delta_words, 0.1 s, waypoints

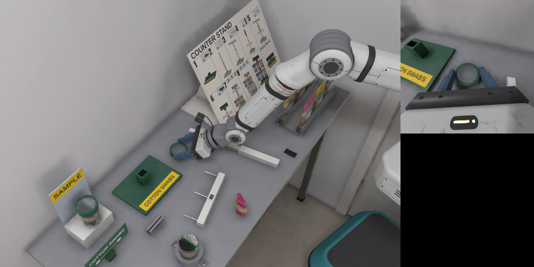R -79 1057 873, -80 58 16, 19 -1 98, 59. Camera 1827, -1 75 66, 100 1 0

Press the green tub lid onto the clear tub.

R right 0 ccw 1 close 10
